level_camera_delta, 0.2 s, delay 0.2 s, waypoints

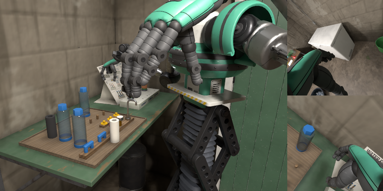R -214 323 1368, 0 100 0, -94 0 34, 57, tips 15 11 125, 24 82 125, 7 83 126, -10 40 66, -22 39 59. L 33 80 323, 0 100 0, 90 0 43, 96, tips 15 12 123, 21 -106 124, 4 -106 125, -13 -107 122, -28 -104 102. Base. Camera 542, 0 30 95, 100 -1 0

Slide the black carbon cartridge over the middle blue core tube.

R475502450499486500501t499500500m500500500r500500500l500500500 L500500500 B500500500
